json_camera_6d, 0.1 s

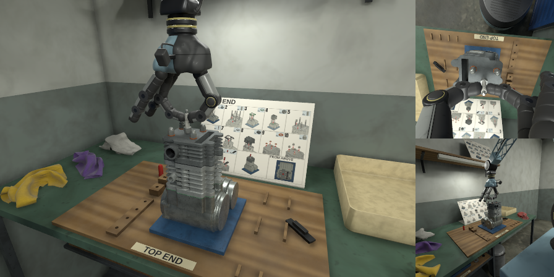R -48 -40 525, 1 94 35, -94 -11 33, 5, tips 0 -17 157, 30 117 163, 0 12 159, -30 115 165. Base. Camera 442, -1 -94 -35
{"arm": {"position": [-0.048, -0.040, 0.525], "rotation": [-0.346, 0.336, -0.876, -0.938, -0.111, 0.328], "gripper": 0.005, "thumb": [0.000, -0.017, 0.157], "index": [0.030, 0.117, 0.163], "middle": [0.000, 0.012, 0.159], "ring": [-0.030, 0.115, 0.165]}, "base": [0.000, 0.000, 0.000]}

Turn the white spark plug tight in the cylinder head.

{"arm": {"position": [-0.047, -0.041, 0.526], "rotation": [-0.672, 0.270, -0.689, -0.740, -0.226, 0.633], "gripper": 0.000, "thumb": [0.000, -0.011, 0.154], "index": [0.030, 0.109, 0.169], "middle": [0.000, 0.003, 0.155], "ring": [-0.030, 0.108, 0.170]}, "base": [0.000, 0.000, 0.000]}
